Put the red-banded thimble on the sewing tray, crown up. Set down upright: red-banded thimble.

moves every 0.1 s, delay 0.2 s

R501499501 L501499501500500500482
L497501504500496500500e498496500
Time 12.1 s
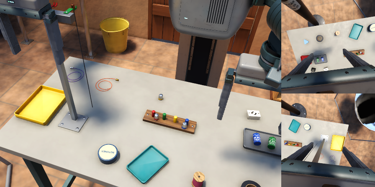C544 R428603392500600500405500533128e406572466 L562622351500600500405500532128e640585364

L492503509500491500464e496491499
L481508518500486500500e490481499
L469511528500482500460e484471499
L461517536500480500479e475473498
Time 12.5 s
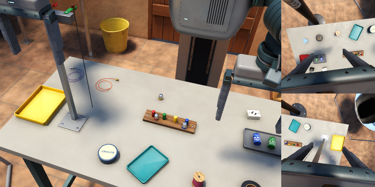C544 R428603392500600500405500533128e406572466 L560623352500600500404500527110e640584364

L456519540500478500469
L453521542500477501500
L453523543500477501482
L453524543500476501500
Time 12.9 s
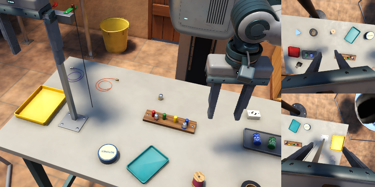C544 R428603393500600500405500533128e406572466 L546629365501600500400501501055e629576363

L453525542500476501493
L454526542500476501500
L454527541500477501500
L456530540500477501500
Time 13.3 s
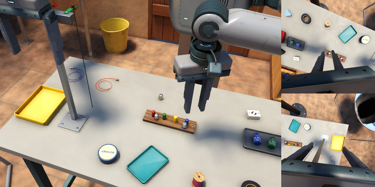C544 R428603392500600500405500533128e406572466 L532636377501600500402501478030e617577362

L457533538500478501500
L462535535500479501500e455518507
L469536529500480501500
L478531521500484501500
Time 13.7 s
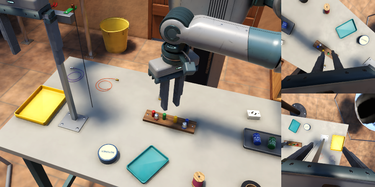C544 R428603393500600500405500533128e406572466 L517647389501600500411500454030e600582363

L488526513
L494516506
L499509503
hold
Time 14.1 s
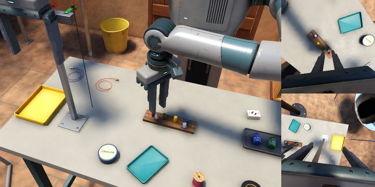C544 R428603393500600500405500533128e406572466 L509657396500600500420500440030e588589365

hold
hold
L501499501500499500500
hold
L501503500
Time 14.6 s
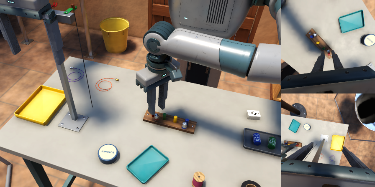C544 R428603393500600500405500533128e406572466 L509658396500600500420500440030e588589365

L500510500
L500518500
L500522500
L500521500
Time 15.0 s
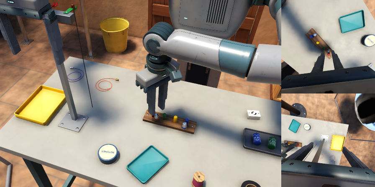C544 R428603393500600500405500533128e406572466 L509660396500600500421500439030e588591365

L501516500
L501509501
L501504501
hold
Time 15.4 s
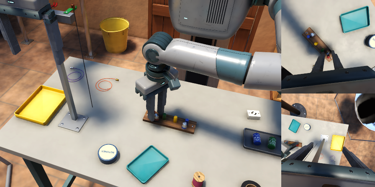C544 R428603392500600500405500533128e406572466 L509666396500600500421500439030e588594366

L501500500500500500485
L501499500
hold
L501499501500500500497
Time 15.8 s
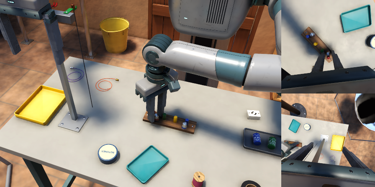C544 R428603393500600500405500533128e406572466 L509668396500600500421500439028e588595366

hold
L501497501
L501494500500500501496
L501487500500500501509
L502481500
L502476500
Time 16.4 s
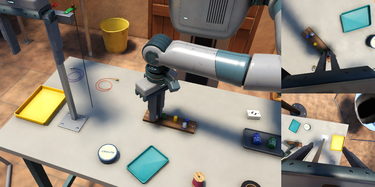C544 R428603393500600500405500533128e406572466 L509667396500600500421500439016e588594366

L502474499
L502479499
hold
hold
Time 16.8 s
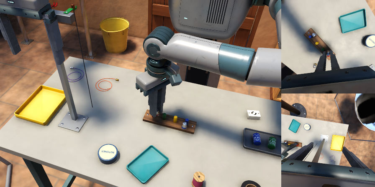C544 R428603393500600500405500533128e406572466 L509661396500600500421500439016e589591365

hold
hold
hold
hold
L502498501
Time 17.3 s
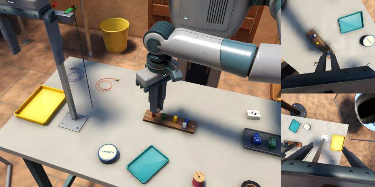C544 R428603393500600500405500533128e406572466 L509658396500600500421500439016e589589365

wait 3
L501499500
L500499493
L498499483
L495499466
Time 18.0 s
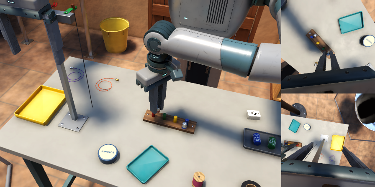C544 R428603393500600500405500533128e406572466 L509657395500600500421500439016e589589365

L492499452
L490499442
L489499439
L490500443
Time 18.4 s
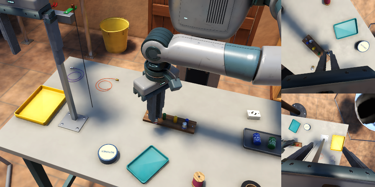C544 R428603392500600500405500533128e406572466 L507657382500600501421501439015e590589365

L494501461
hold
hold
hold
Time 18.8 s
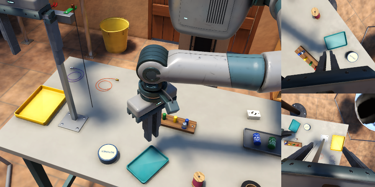C544 R428603392500600500405500533128e406572466 L504658367500600501421501439015e589589365

hold
L503499511500500500508
L506500522500500500514
L509503537
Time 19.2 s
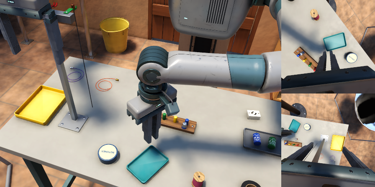C544 R428603393500600500405500533128e406572466 L504658367500600501421500439023e590589365

L511505545
L509509541499500500500
L507510530
L504508517
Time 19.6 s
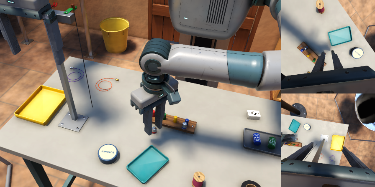C544 R428603393500600500405500533128e406572466 L507660380500600500421500439029e591590365

hold
hold
hold
hold
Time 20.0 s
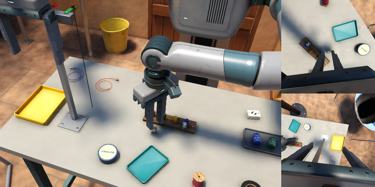C544 R428603392500600500405500533128e406572466 L507662384500600500421500439029e590592365

L501506501
L501514501
L501520500
L501521500
L501518500
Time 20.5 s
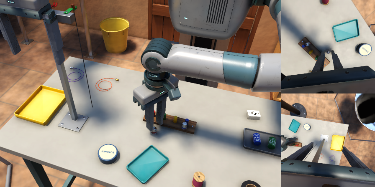C544 R428603393500600500405500533128e406572466 L507664384500600500421500439029e590593365

L501513501
hold
L501502501
hold
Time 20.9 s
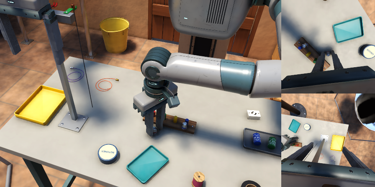C544 R428603393500600500405500533128e406572466 L507671384500600500421500439029e590597365

L501500500500501500486
hold
hold
hold
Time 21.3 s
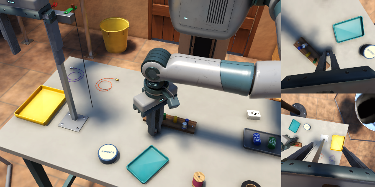C544 R428603393500600500405500533128e406572466 L507671384500600500420500439016e590597365

L501498501
L501496501
L501492501
L501485501
L501478500
L501474500
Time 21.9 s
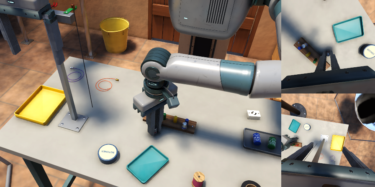C544 R428603392500600500405500533128e406572466 L507670384500600500420500440016e590596365

L502475500
L502483501
hold
L501496501
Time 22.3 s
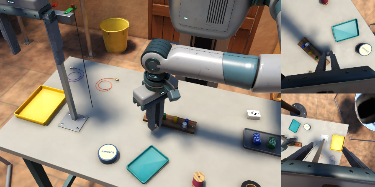C544 R428603393500600500405500533128e406572466 L507663384500600500420500440016e590593365

hold
hold
hold
L499499491
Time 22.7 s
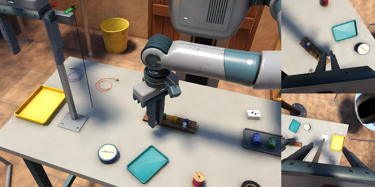C544 R428603393500600500405500533128e406572466 L507661384500600500420500440016e590591365

L497499479
L494499461
L492499449
L491501444
L492504447
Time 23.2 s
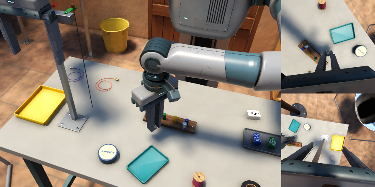C544 R428603393500600500405500533128e406572466 L506661376500600500420500440016e590591365

L493509454
L495513462
L497517472
L498518482
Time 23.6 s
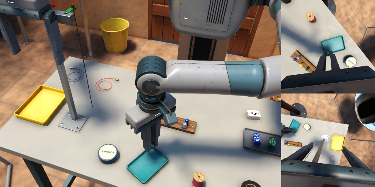C544 R428603392500600500405500533128e406572466 L503663359501600501420501440016e587592366

L499515490
L500511496
L501506499
hold
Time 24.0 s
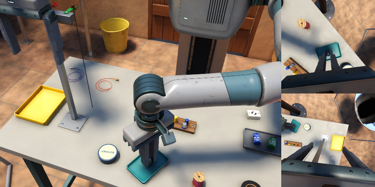C544 R428603392500600500405500533128e406572466 L502668353501600500420501440016e586595366

hold
hold
L501499500500499500512
hold
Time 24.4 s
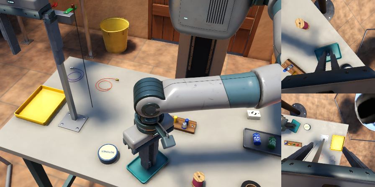C544 R428603393500600500405500533128e406572466 L502670353500600500420500440016e586596366

hold
L501499501
L501498501
L501494501
L501488501500501501504
